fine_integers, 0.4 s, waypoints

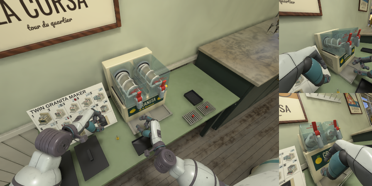R 611 -113 132, 84 30 -46, 49 -77 40, 13, tips 21 35 153, 23 82 155, 9 54 93. L 661 87 234, -1 -44 -90, -88 44 -20, 12, tips 21 -36 153, 23 -81 155, 9 -54 93. Base. Camera 255 80 869, 58 -31 -75, -50 -86 -2
61092,-11296,13167,24169,10359,15912,1260,2124,3493,15334,2295,8167,15459,878,5420,9280,66085,8658,23437,14451,-24462,5636,1183,2107,-3556,15347,2337,-8113,15492,874,-5446,9273,0,0,0

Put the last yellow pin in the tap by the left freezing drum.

61221,1323,5439,29152,6878,16674,1242,2140,3488,15331,2279,8189,15457,875,5426,9344,66273,10330,30448,15725,-27361,5300,1049,2111,-3542,15349,2315,-8039,15493,847,-5386,9321,5,-9,1
